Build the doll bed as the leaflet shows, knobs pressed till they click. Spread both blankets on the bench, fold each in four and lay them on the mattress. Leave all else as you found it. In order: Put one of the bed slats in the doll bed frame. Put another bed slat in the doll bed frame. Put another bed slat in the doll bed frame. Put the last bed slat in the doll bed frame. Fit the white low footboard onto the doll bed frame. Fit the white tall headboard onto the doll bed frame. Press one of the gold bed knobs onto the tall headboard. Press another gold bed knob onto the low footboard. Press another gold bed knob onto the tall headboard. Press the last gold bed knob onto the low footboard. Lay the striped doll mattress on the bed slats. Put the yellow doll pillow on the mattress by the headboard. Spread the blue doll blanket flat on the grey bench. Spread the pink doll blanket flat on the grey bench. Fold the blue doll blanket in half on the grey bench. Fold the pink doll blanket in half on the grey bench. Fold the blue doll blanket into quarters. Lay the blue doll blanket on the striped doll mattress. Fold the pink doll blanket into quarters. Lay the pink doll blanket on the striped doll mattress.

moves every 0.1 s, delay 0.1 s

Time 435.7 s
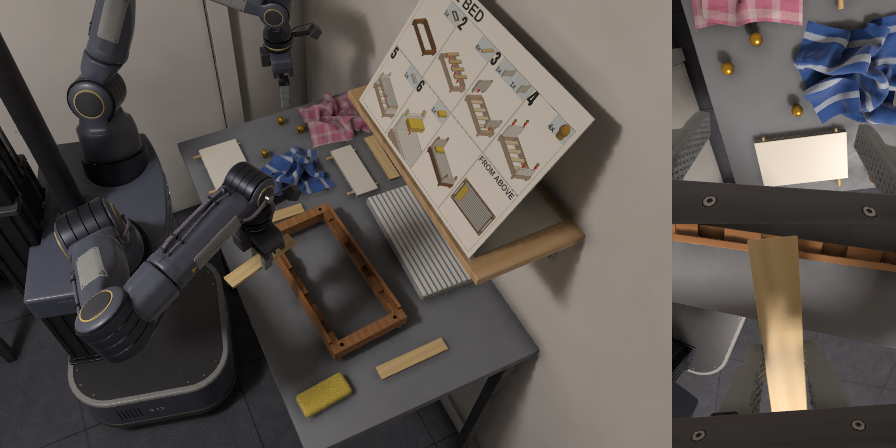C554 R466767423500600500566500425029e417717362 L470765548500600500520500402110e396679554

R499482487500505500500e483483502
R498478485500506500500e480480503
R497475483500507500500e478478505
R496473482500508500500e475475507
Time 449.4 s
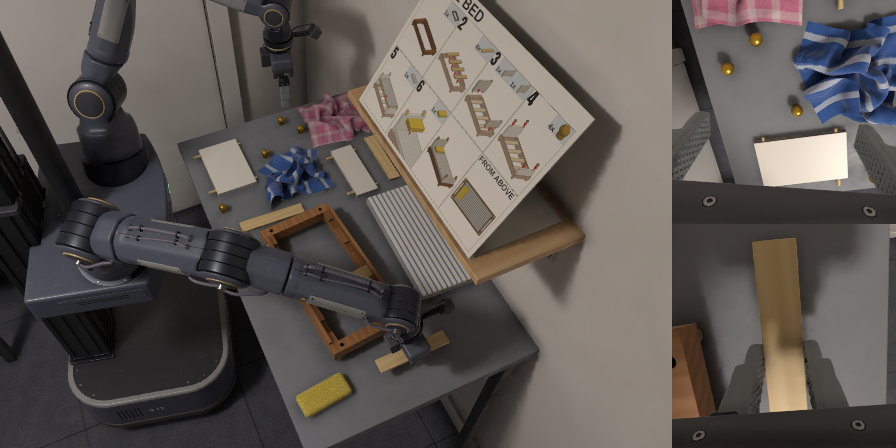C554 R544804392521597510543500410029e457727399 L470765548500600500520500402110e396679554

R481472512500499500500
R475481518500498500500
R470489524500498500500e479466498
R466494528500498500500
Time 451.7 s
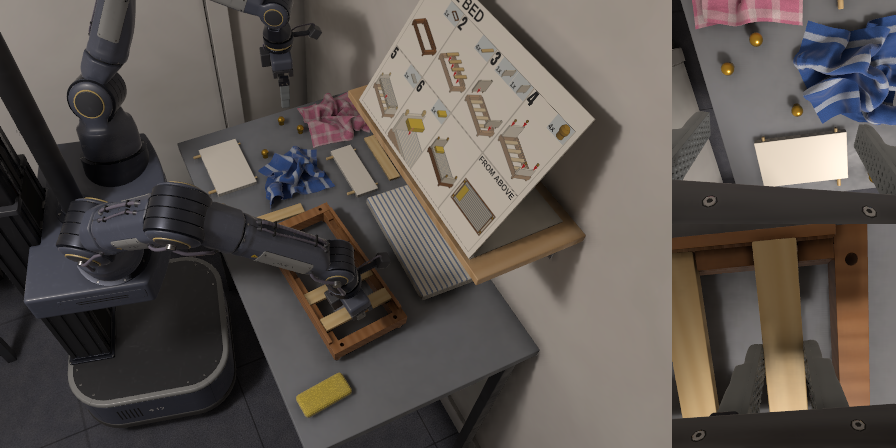C554 R515803415520597512550500413029e441699400 L470765548500600500520500402110e396679554

R499506500
R499504500
hold
R499501500
hold
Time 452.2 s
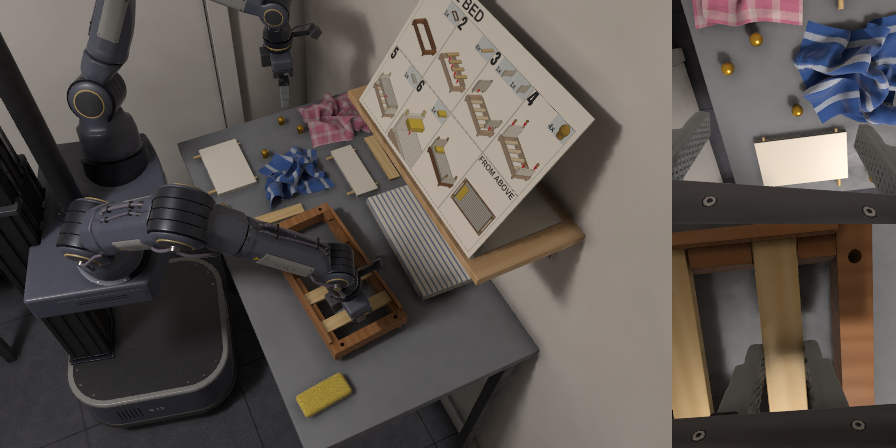C554 R515804415520597512550500413029e441699400 L470765548500600500520500402110e396679554

hold
R499501500500500500515
hold
hold
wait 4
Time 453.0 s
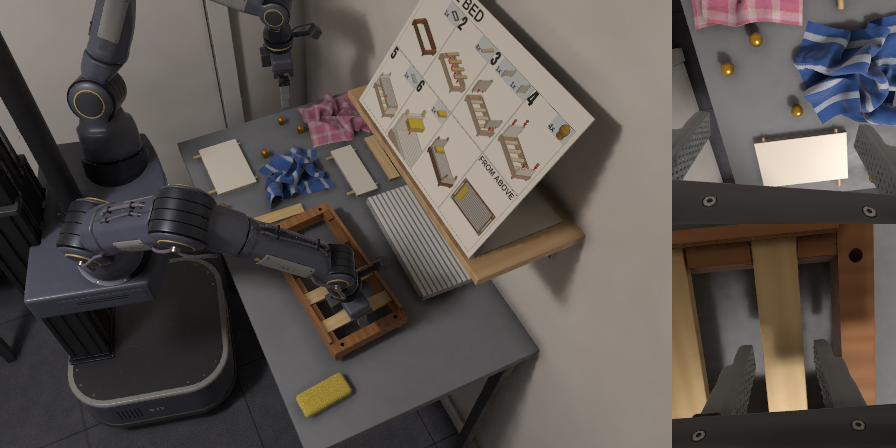C554 R515805414520597512550500413044e442700400 L470765548500600500520500402110e396679554

hold
R499493500
R498485500
R495473502
R492467505
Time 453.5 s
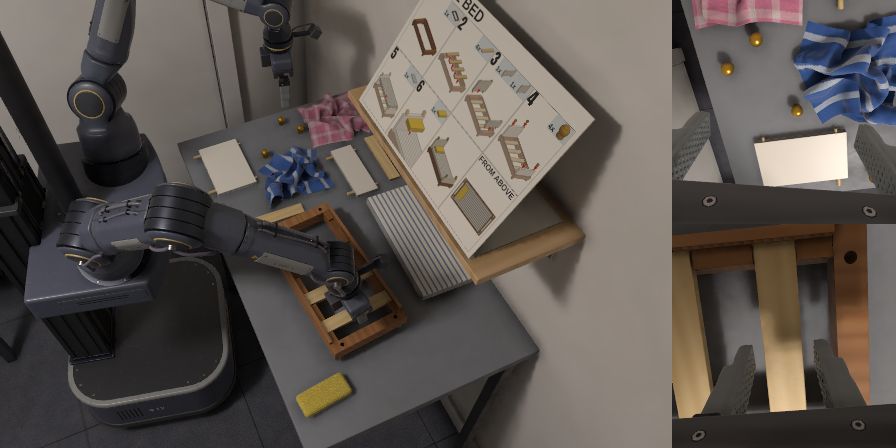C554 R515801414520597512550500413044e440698400 L470765548500600500520500402110e396679554

R488468512499501501500
R483476520499501502500
R476485529499501503500
R472492534498502504500
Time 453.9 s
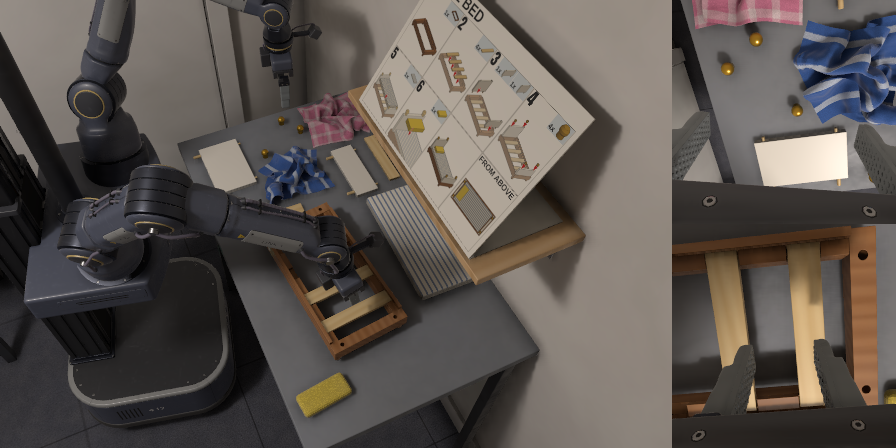C554 R509790420519598510549500413044e434691402 L470765548500600500520500402110e396679554

R471496538498502504500
R470496540498502504500
R470496538498502504500
R471497538498502504500
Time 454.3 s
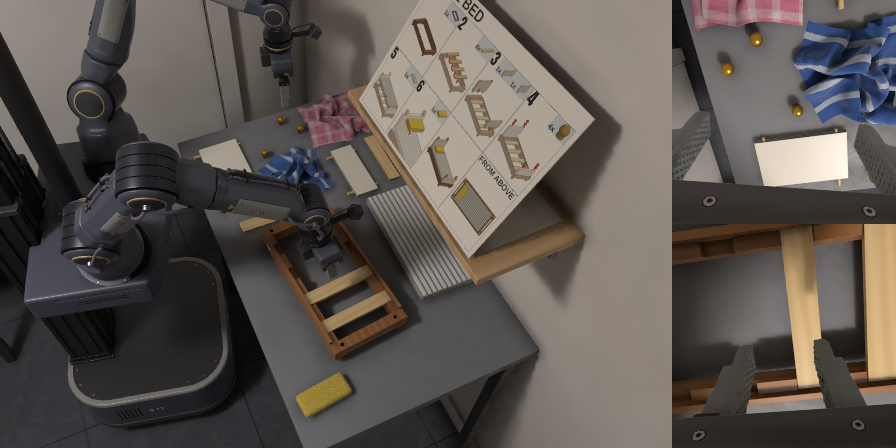C554 R496788437513599507546500411044e429684410 L470765548500600500520500402110e396679554

R470497538498502504500
R470496538498501504500
R470496538499501504500
R471497538499502504500
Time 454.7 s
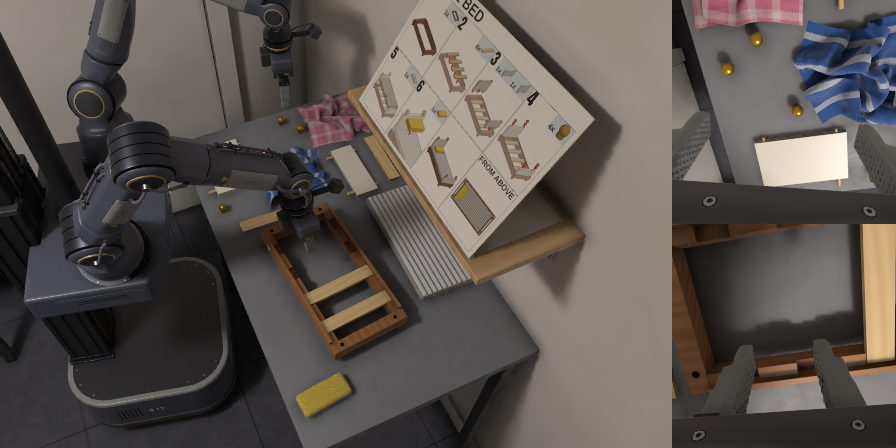C554 R485787451508600504544500410044e427682415 L470765548500600500520500402110e396679554

R470497538498502504500
R471497538498501504500
R472499539499501504500
R474502539499501503500
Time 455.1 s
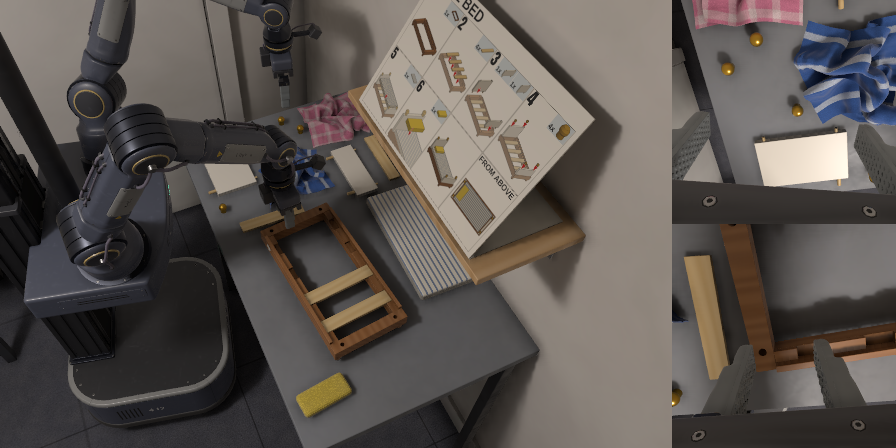C554 R473786467503600501542500409044e426680423 L470765548500600500520500402110e396679554

R478506539499501502500
R482509537
R488509528
R493506518
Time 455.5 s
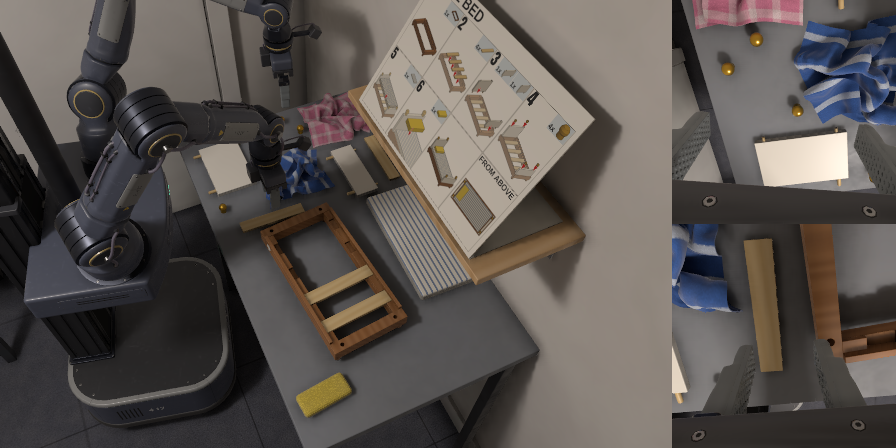C554 R465789482500600500541499409044e428681432 L470765548500600500520500402110e396679554

R496503508
hold
hold
hold
hold
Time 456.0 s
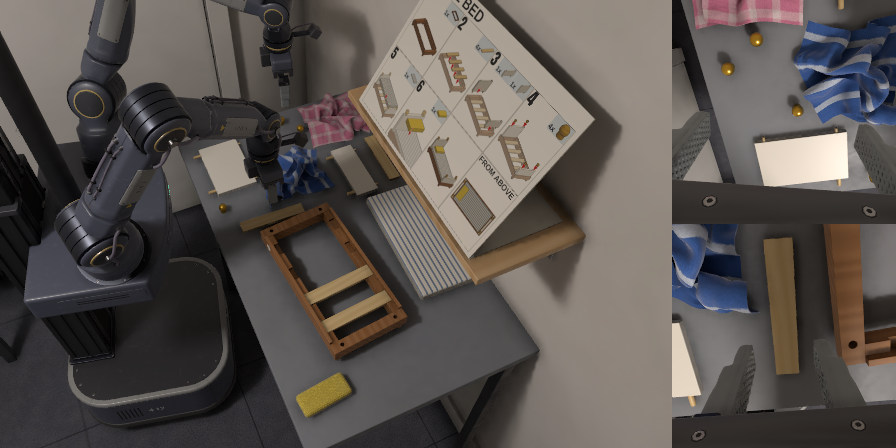C554 R464790485500600500541500409044e429682436 L470765548500600500520500402110e396679554

hold
R500500499
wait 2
R499499499
hold
R499500499
R499505500
R499513500500501500500
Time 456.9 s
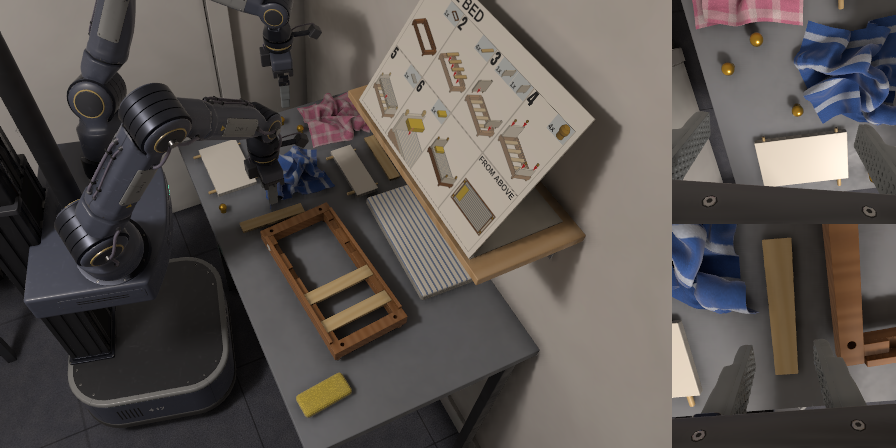C554 R464791485500600500541500409044e429682436 L470765548500600500520500402110e396679554

R499524500
R499532500501501500500
R499536500
R500534500500501500500e519518513
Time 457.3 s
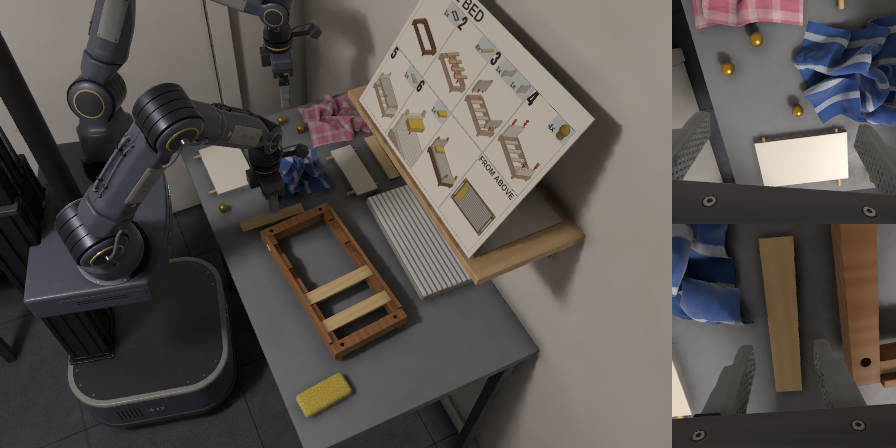C554 R464801485500600500540500408044e433685440 L470765548500600500520500402110e396679554

R500529500
R499525500
R499517500
R499511500
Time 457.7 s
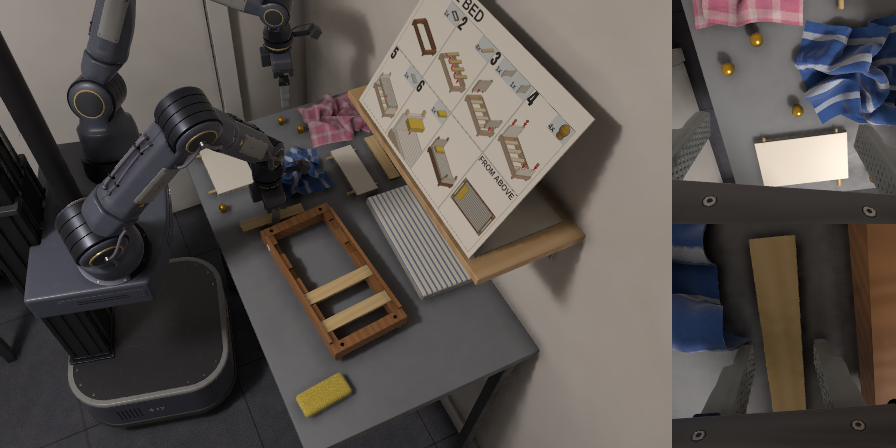C554 R464814486500600500539500408044e440692446 L470765548500600500520500402110e396679554

hold
R499501499
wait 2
R499499500500500500495
hold
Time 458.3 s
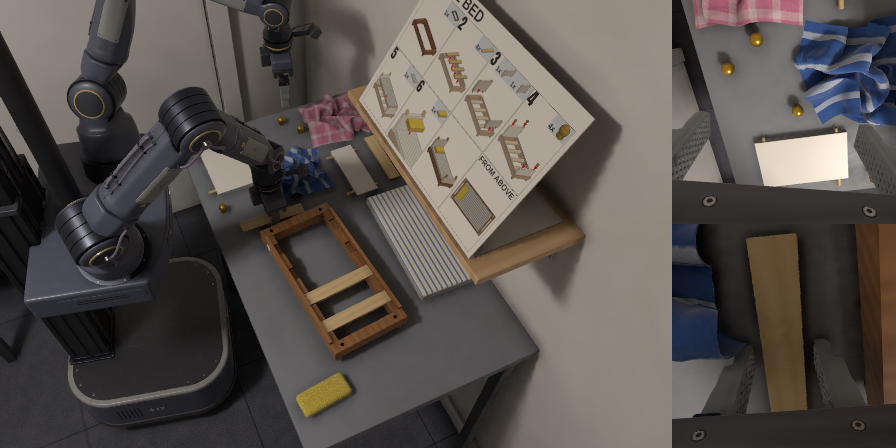C554 R464815486500600500539500408044e440693446 L470765548500600500520500402110e396679554

R499500500500500500495
hold
R500499499500500500495
R500499499
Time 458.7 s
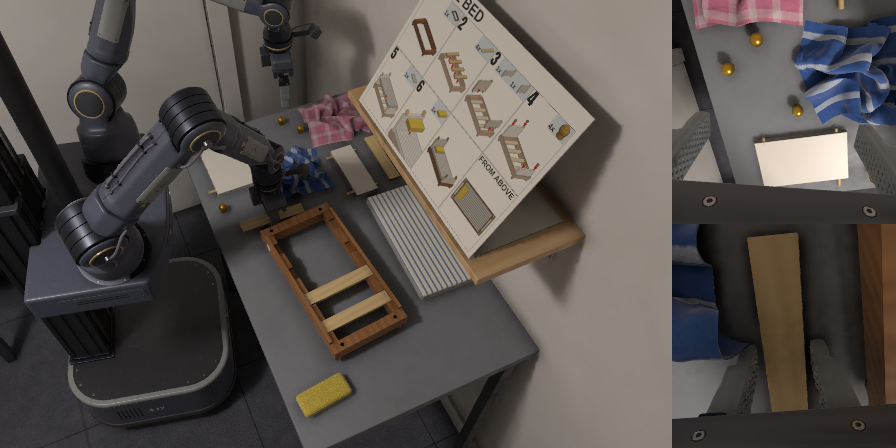C554 R464815486500600500539500408039e440693447 L470765548500600500520500402110e396679554

R499499499500500500495
hold
R499499500500500500495
hold
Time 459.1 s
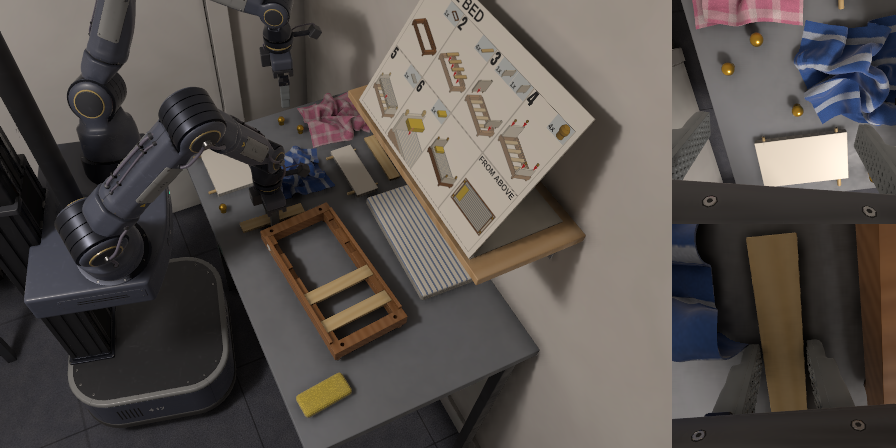C554 R464815486500600500539500408029e440693446 L470765548500600500520500402110e396679554

R500500500500500500495
hold
R499499499500500500495
R499499499500500500504
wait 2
R499493500
R499485500
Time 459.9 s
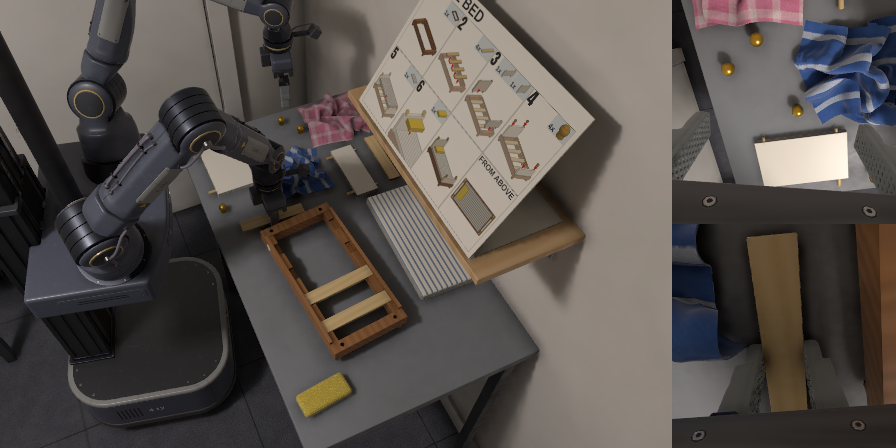C554 R464815486500600500539500408029e440692446 L470765548500600500520500402110e396679554

R499473499
R500463498
R503460496
R507464491
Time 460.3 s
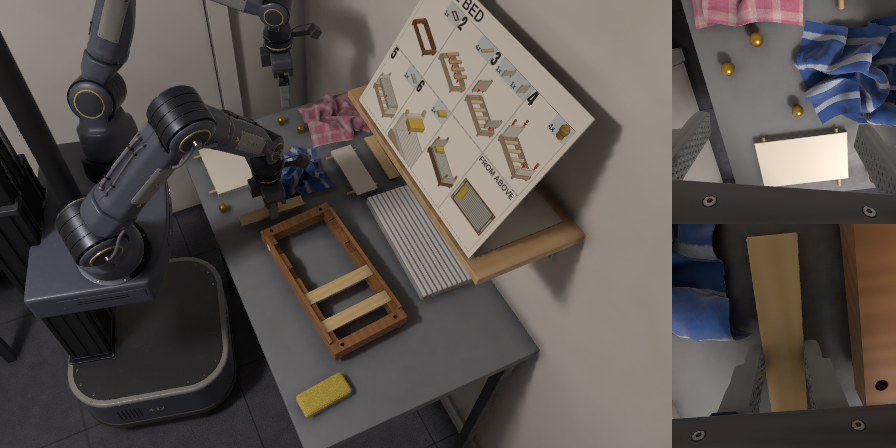C554 R464803485500600500539500408029e434686440 L470765548500600500520500402110e396679554

R514475482500499500500
R520485474500498500500
R526493467500497500500
R529496463500497500500
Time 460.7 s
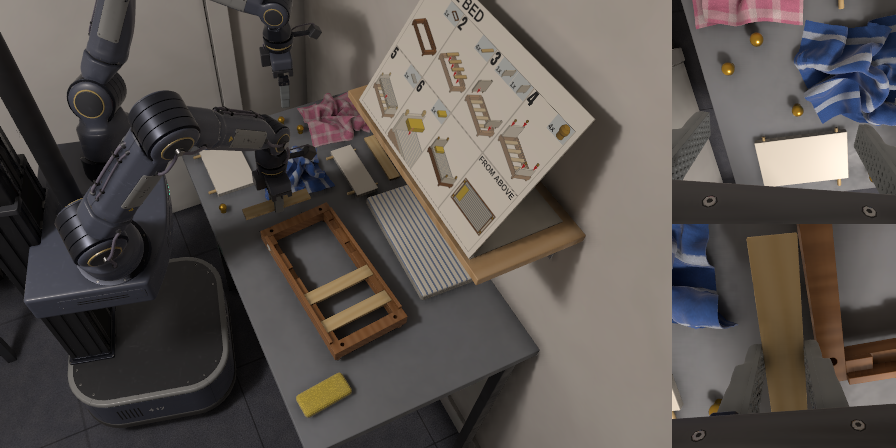C554 R469794479500600500541500409029e432684433 L470765548500600500520500402110e396679554

R529498462500497500500
R529498462500497500500
R529498463500497499500
R529499463500497499500
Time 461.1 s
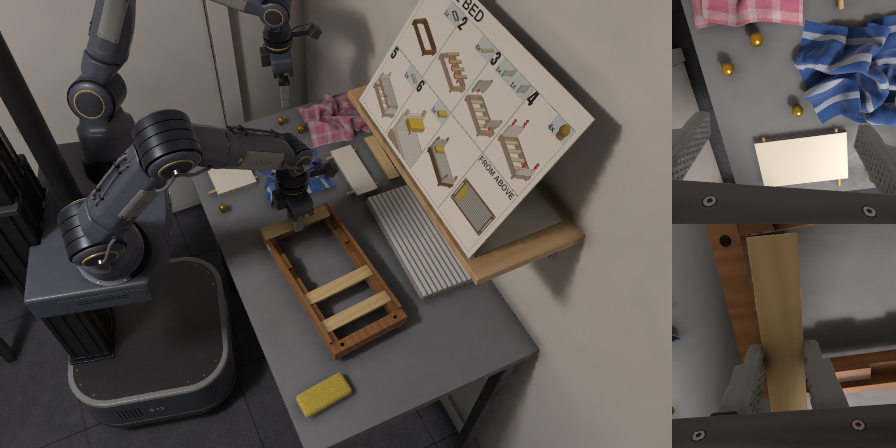C554 R482793464499600500545501411029e435686425 L470765548500600500520500402110e396679554

R527501466500497499500
R523504471500497500500
R516510479
R510515487
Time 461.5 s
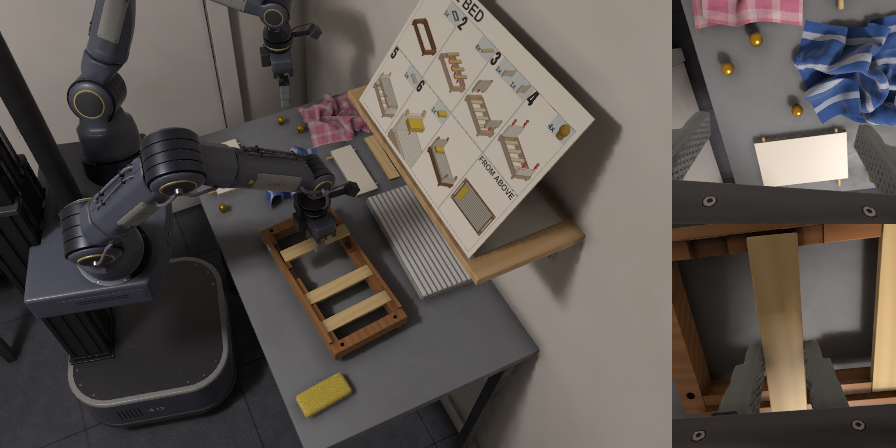C554 R494794449499600501549501413029e439690418 L470765548500600500520500402110e396679554

R504514494
R500510499
R499505500
hold
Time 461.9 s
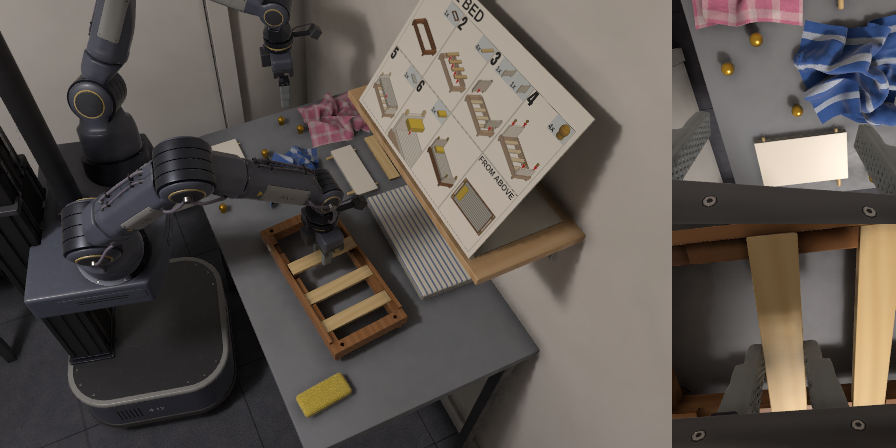C554 R496799447500600501549501413029e441692418 L470765548500600500520500402110e396679554

hold
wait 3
R499499501
hold
hold
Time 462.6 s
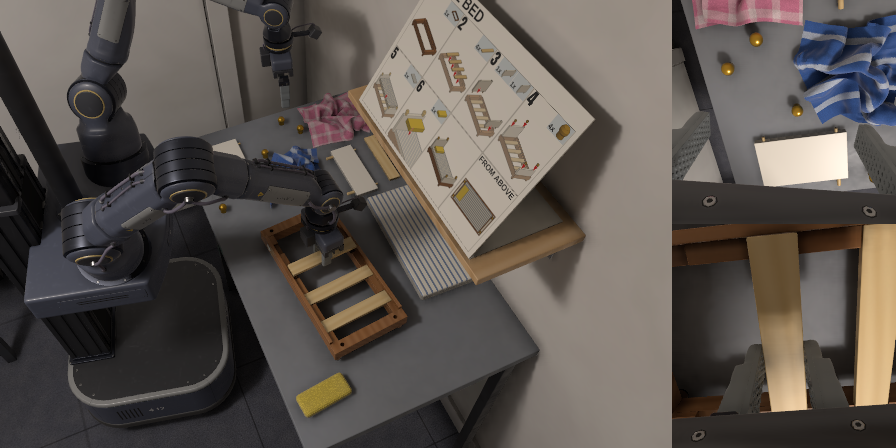C554 R496800447500600500549501413029e441692418 L470765548500600500520500402110e396679554

hold
R499501500
R499502500
R499505500
R499507500
R499509500500499500500
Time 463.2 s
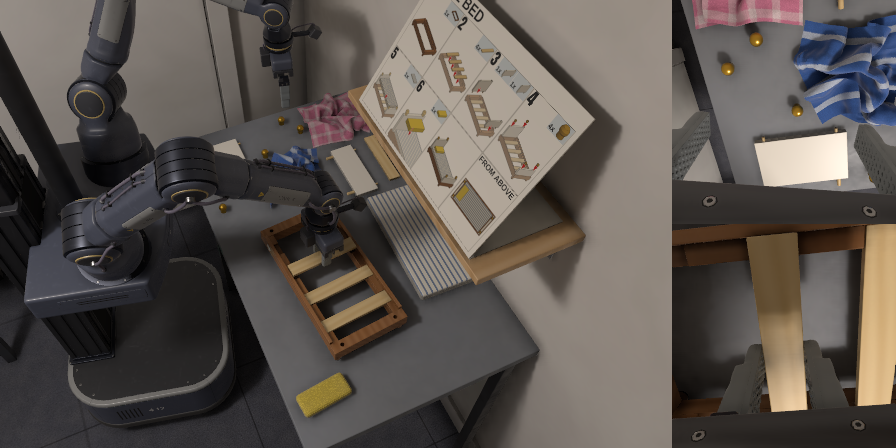C554 R496801447500600500549501413029e442693419 L470765548500600500520500402110e396679554

R499508500
R499506500
R499505499
hold
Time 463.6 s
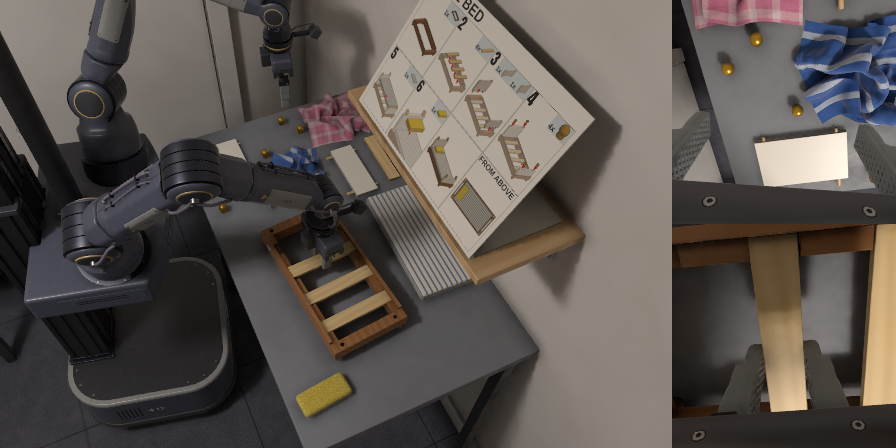C554 R496804448499600500550501413029e443694419 L470765548500600500520500402110e396679554

hold
R499504499
R499503499
R499501499
R499499499
R499498499
